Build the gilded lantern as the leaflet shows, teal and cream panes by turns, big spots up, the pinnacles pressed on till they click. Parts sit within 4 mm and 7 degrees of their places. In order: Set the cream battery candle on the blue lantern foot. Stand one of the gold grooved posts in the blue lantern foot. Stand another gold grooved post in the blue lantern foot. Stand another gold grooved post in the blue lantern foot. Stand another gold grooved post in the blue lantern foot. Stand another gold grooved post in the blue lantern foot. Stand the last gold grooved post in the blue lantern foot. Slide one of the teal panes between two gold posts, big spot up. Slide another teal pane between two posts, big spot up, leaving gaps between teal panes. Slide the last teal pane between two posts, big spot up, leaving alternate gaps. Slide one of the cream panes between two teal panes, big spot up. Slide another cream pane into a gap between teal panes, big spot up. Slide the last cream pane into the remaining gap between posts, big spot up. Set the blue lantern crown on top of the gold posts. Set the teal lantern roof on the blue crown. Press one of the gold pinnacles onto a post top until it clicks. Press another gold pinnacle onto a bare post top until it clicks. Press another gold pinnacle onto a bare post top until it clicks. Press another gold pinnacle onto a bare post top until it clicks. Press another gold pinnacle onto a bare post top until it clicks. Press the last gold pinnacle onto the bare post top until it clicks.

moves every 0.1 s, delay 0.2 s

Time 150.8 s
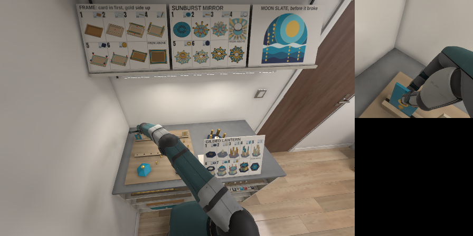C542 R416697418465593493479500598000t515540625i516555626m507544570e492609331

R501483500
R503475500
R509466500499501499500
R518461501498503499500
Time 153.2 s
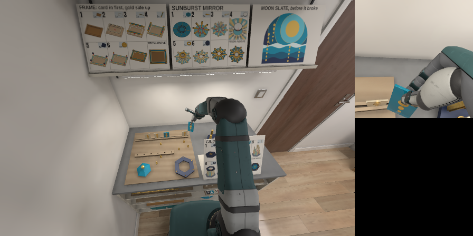C542 R540666424463593497551523583000t515540625i516555626m507544566e545561327

R571499503497513501500
R571500503497513501500
R571501503497513501500
R569502503497512501500
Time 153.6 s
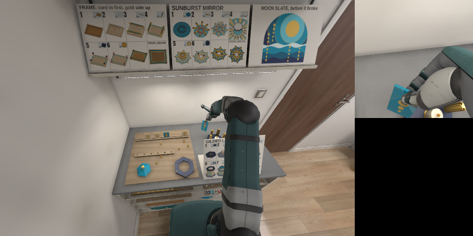C542 R565665425462592499564527572000t515540625i516555626m507544566e557564329

R563503502497511501500
R554503502497509501500
R539502501498506501500
R524501501499504500500
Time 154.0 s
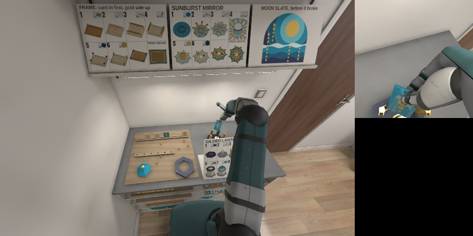C542 R592666427460592501574532559000t515540625i516555626m507544566e568572332

R512500500
hold
hold
hold
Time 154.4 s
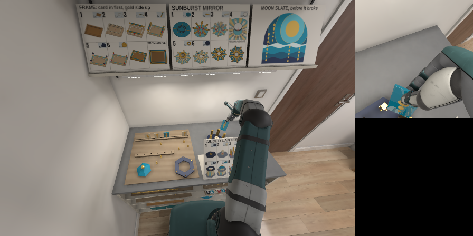C542 R601667427459591502577533554000t515540625i516555626m507544566e571575332

hold
hold
R499500500
hold
Rt502508497
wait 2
